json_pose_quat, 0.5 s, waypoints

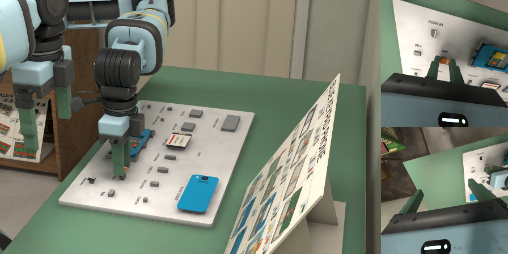R 388 -191 1018, 0 0 -100, 0 100 0, 110. L 431 15 841, 0 0 -100, 0 100 0, 24. Base. Camera 832 -1027 1468, -22 87 -44, 97 25 1
{"right": {"position": [0.388, -0.191, 1.018], "rotation": [0.000, 0.000, -1.000, 0.000], "gripper": 0.110}, "left": {"position": [0.431, 0.015, 0.841], "rotation": [0.001, 0.001, -1.000, 0.001], "gripper": 0.024}, "base": [0.000, 0.000, 0.000]}

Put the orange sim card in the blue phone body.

{"right": {"position": [0.387, -0.191, 1.018]}, "left": {"position": [0.417, 0.109, 0.853], "rotation": [0.000, 0.001, -1.000, 0.000], "gripper": 0.022}}
